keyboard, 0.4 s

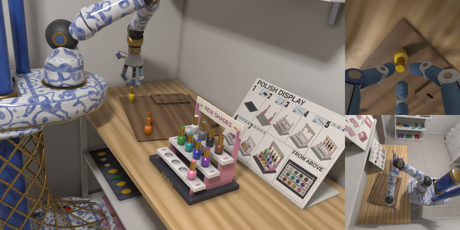R -140 527 1443, -1 100 0, 86 1 51, 25, tips 0 -21 146, 17 10 146, -18 10 147. Base. Camera 626, 4 42 90, 100 -10 0

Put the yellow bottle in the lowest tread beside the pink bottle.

> a2 f18 s2
